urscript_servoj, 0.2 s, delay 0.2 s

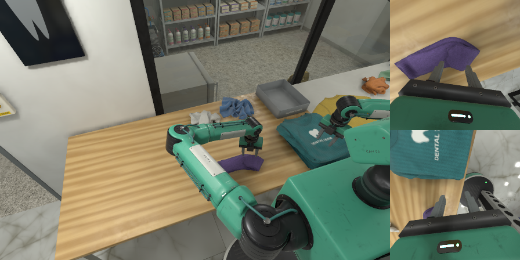R joints 100 76 -101 138 -90 87 -49, 380 -320 221, -1 0 -100, -94 -35 1, 48. L joints 86 19 -106 102 86 -69 51, 500 -10 89, -6 -10 -99, -52 -85 11, 54. Torso joints 675. Base. Camera -24 441 990, 64 -19 -74, -30 -95 -2
servoj([1.7372, 1.3315, -1.7675, 2.4072, -1.5666, 1.5182, -0.8546]) # right
rq_move(143) # right
servoj([1.4949, 0.3346, -1.8416, 1.7761, 1.5052, -1.2058, 0.8982]) # left
rq_move(129) # left
set_torso([0.675])
set_base([0.000, 0.000, 0.0000])

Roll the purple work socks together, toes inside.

servoj([1.7375, 1.3297, -1.7673, 2.4076, -1.5662, 1.5182, -0.8524]) # right
servoj([1.5325, 0.2228, -1.8931, 1.7793, 1.4280, -1.2994, 1.0402]) # left
rq_move(119) # left
